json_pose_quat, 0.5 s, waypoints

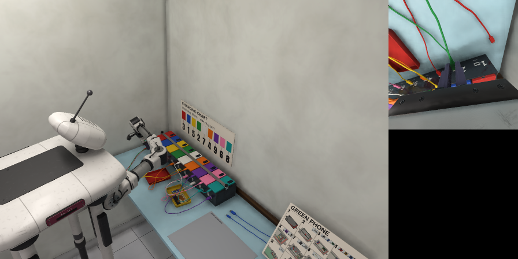R 771 365 116, 30 -9 -95, 32 95 1, 11. Base. Camera -247 -981 1297, 63 57 -53, 68 -73 3
{"arm": {"position": [0.771, 0.365, 0.116], "rotation": [0.156, 0.160, 0.974, -0.022], "gripper": 0.011}, "base": [0.000, 0.000, 0.000]}

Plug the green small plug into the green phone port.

{"arm": {"position": [0.780, 0.257, 0.149], "rotation": [0.157, 0.094, 0.983, -0.012], "gripper": 0.000}}
